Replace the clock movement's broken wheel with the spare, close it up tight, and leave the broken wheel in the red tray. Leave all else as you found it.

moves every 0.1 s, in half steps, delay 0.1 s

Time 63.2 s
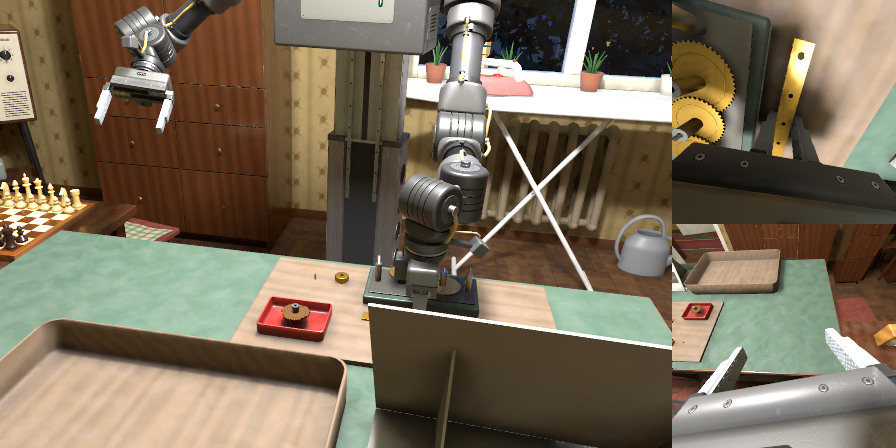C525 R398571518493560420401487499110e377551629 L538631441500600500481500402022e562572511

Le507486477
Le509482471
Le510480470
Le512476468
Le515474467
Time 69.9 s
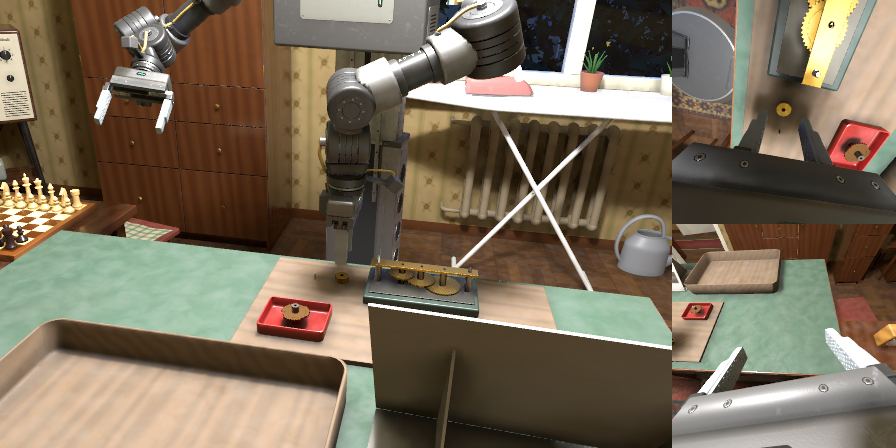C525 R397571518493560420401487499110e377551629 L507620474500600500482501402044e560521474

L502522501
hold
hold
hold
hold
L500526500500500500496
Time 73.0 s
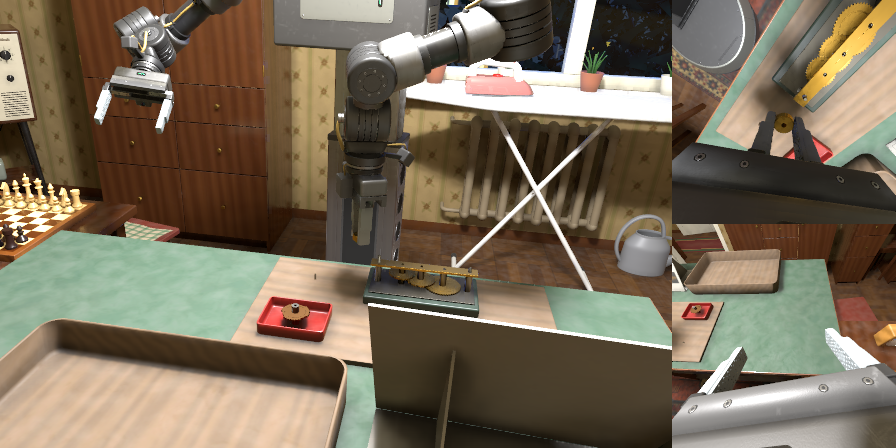C525 R398571518493560420401487499110e377551629 L516607470500600500530500405025e569514471

L540524481500478500500e535508503
L523522488500488500500e518504502
L508512496
hold
hold
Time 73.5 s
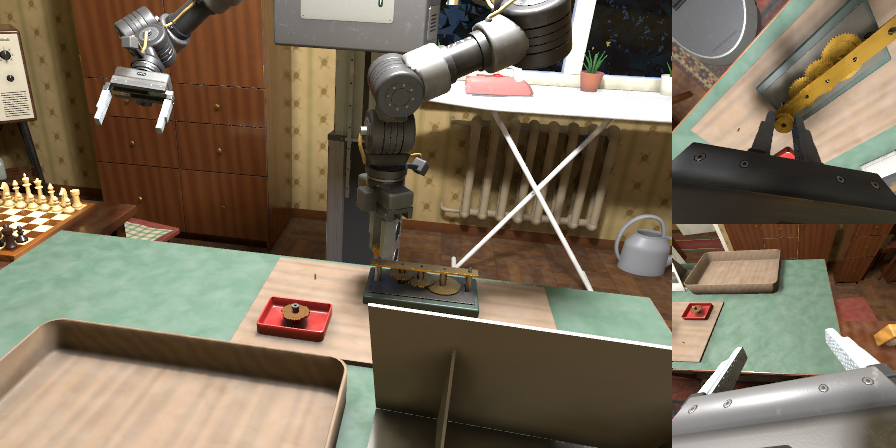C525 R398571518493560420401487499110e377551629 L523611466500600500543500410025e577516472

L500502500
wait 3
L500504500
L500508500
L500512500
L500514500
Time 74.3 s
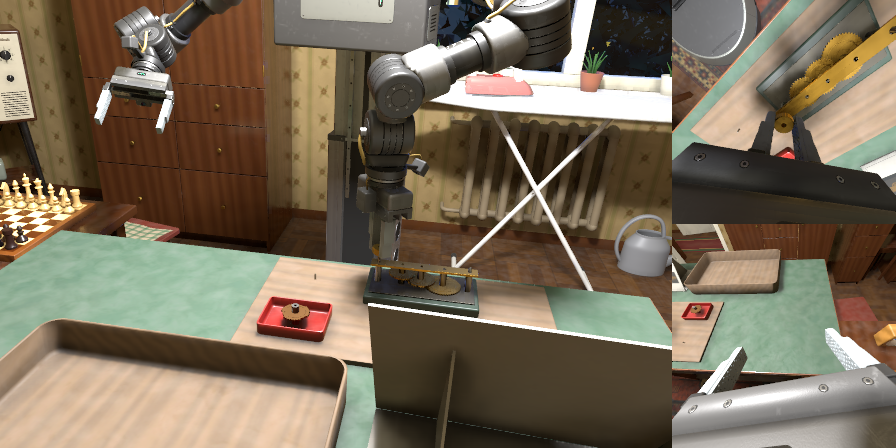C525 R398571518493560420401487499110e377551629 L523611466500600500543500410025e577517472

L500514500
L500514500
L500510500
hold
hold
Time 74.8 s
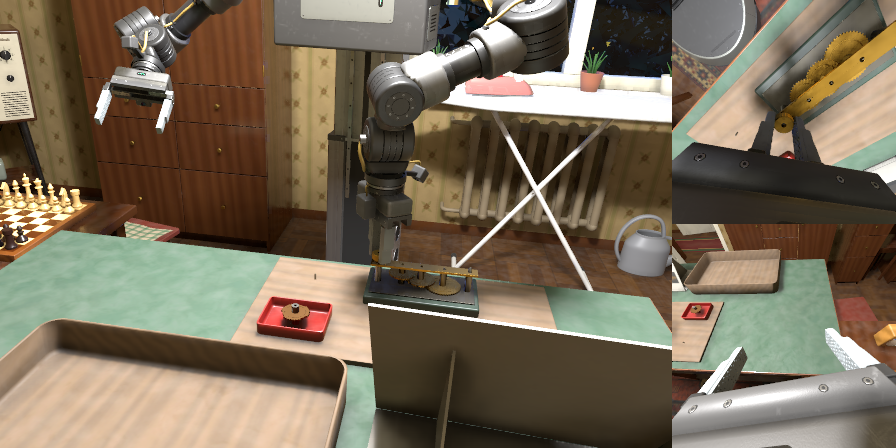C525 R398571518493560420401487499110e377551629 L523614466500600500543500410025e577519472

L500504500500544500500
L500504500500588500500
L500504500500610500500
L500504500500612500500e488470492
L500504500500612500500
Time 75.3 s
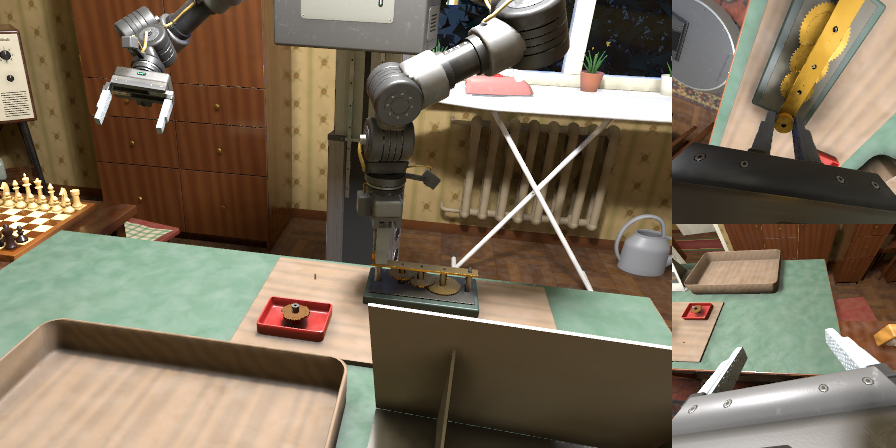C525 R398571518493560420401487499110e377551629 L523614466500600500496500400025e575516472

L500504500500614500500
L499504502500614500500e489468494
L499504502499614502500
L499504502499612502500
L499504502500612500500
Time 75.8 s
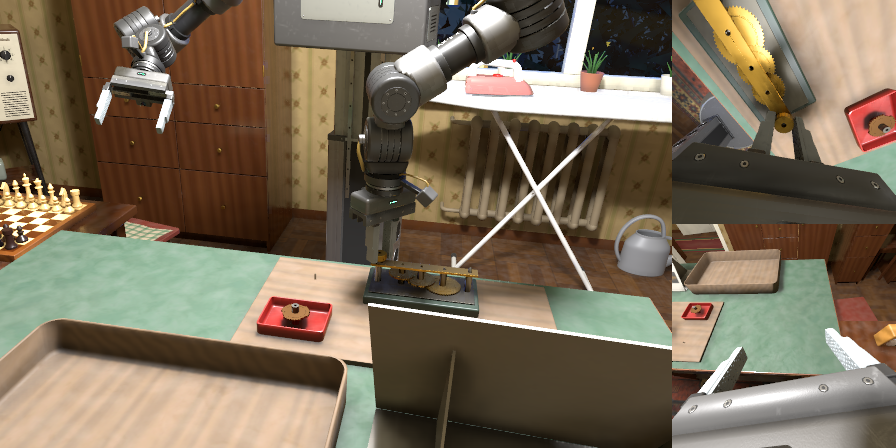C525 R398571518493560420401487499110e377551629 L523614466500600500414500449025e572510470

L499504502500612500500e494484498
L501504503500612500500
L501504503500614500500e498494499
L501504503500614500500
L501504503500614500500e504498499
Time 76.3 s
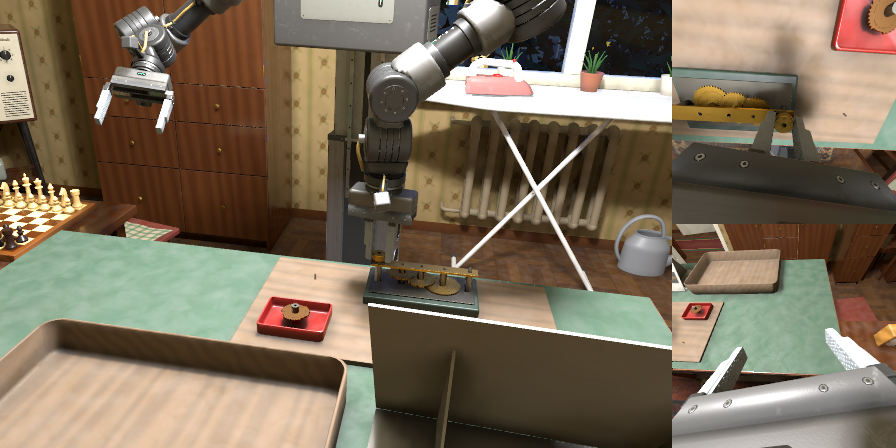C525 R398571518493560420401487499110e377551629 L522614466500600500410500544025e569506470

L502504501500612500500e504498499
L502504501500612500500e506504500
L502504501500614500500
L502504501500612500500e506498500
L502504501500612500500
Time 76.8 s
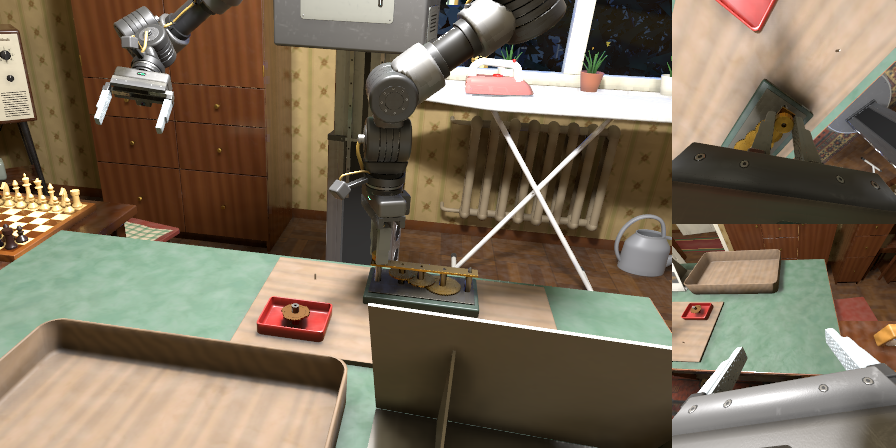C525 R398571518493560420401487499110e377551629 L522614466500600500488500599025e569506470

L502504501500612500500e506500500
L502504501500614500500
L502504501500612500500
L503504499500604500500
L503504499500570500500
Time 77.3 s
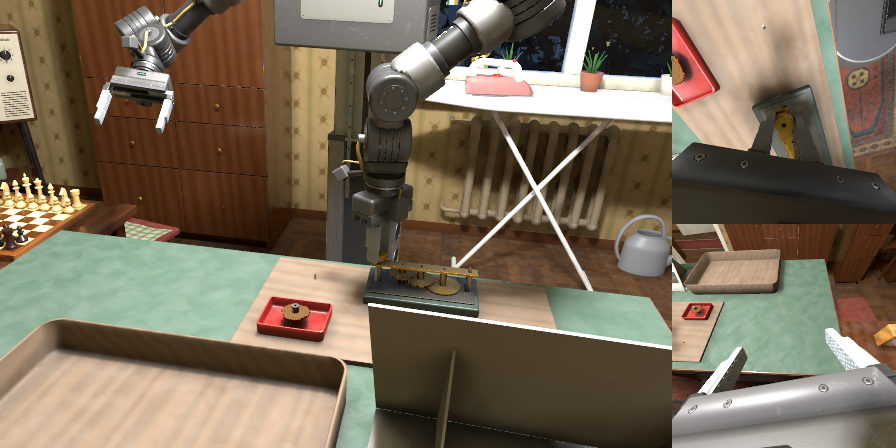C525 R398571518493560420401487499110e377551629 L522614466500600500576500564025e568505470

hold
hold
hold
L503504499500494500510
L503504499500482500507
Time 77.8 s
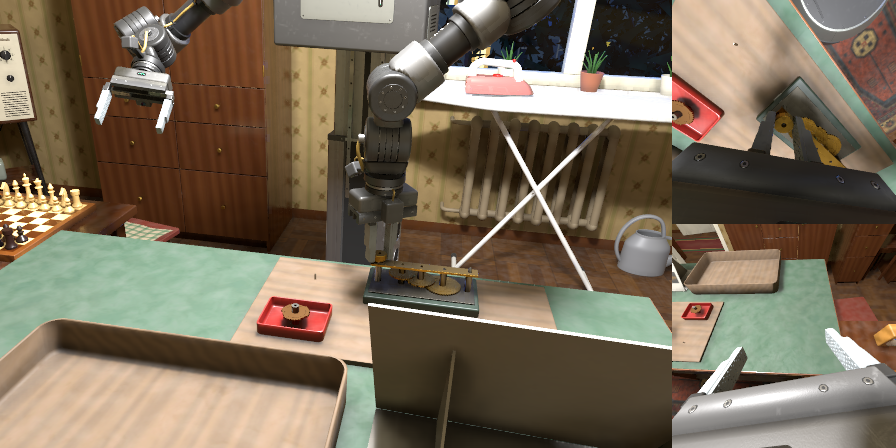C525 R398571518493560420401487499110e377551629 L522614466500600500593500538025e567503470

L501504498500452500500
L498502499499420502500
L500500500500398500500
L500500500500390500500
L500502500500388500500e512516502
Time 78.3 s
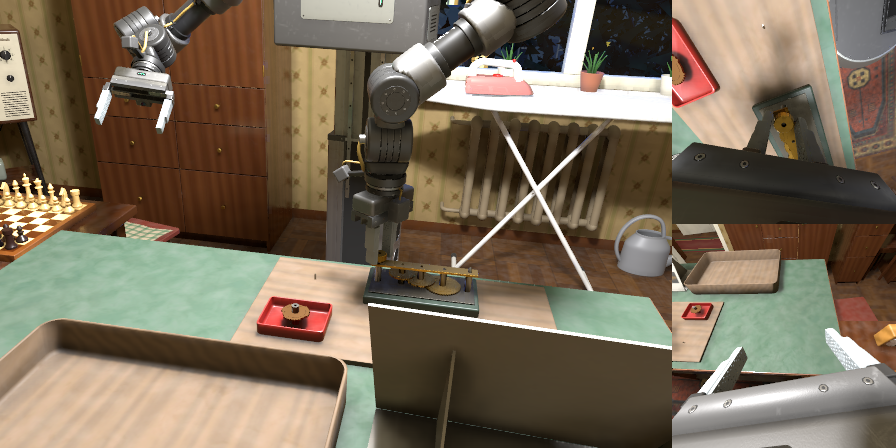C525 R398571518493560420401487499110e377551629 L523614466500600500563500577032e570507470

L498502499500388500500
L500502500500386500500
L500502500500386500500
L500504500500386500500
L500502500500388500500
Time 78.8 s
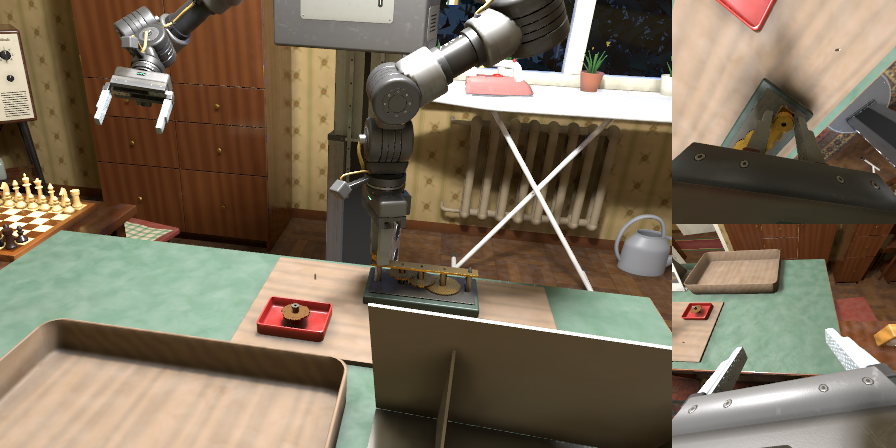C525 R398571518493560420401487499110e377551629 L523614466500600500469500595032e574513471

L500502500500386500500
L500502500500386500500
L500502500500388500500e507516504
L500504500500386500500
L500504500500386500500
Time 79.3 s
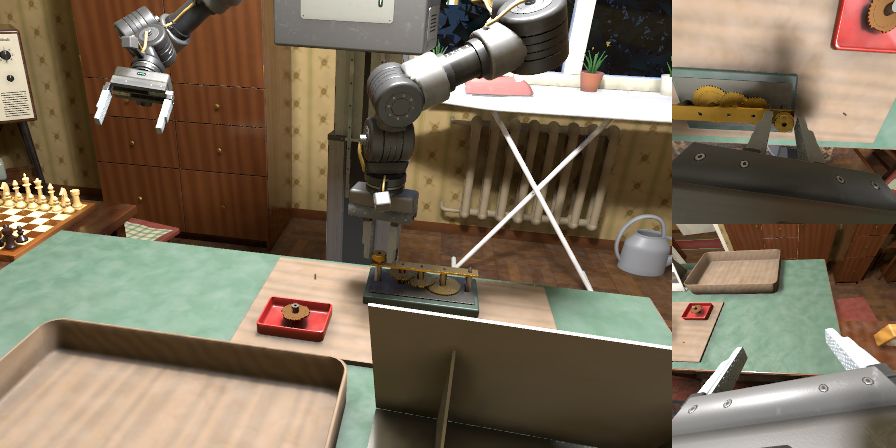C525 R398571518493560420401487499110e377551629 L523614466500600500403500526032e577519473

L500502500500386500500e503510503
L500502500500388500500e499494497
L500502500500388500500
L499502502502386501500e499492497
L500502500502386501500
